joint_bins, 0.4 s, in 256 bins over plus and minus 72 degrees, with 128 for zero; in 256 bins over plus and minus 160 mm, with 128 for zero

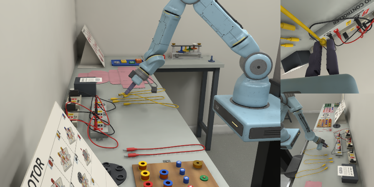R joints 17 41 -4 121 -46 -34 64, 591 -122 88, 65 15 -75, 16 93 33, 11. Torso joints 530. Base. Camera 711 1104 511, -14 -93 -33, -99 14 2

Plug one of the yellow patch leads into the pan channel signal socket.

135 120 149 128 154 144 171 0 128 128 128 128
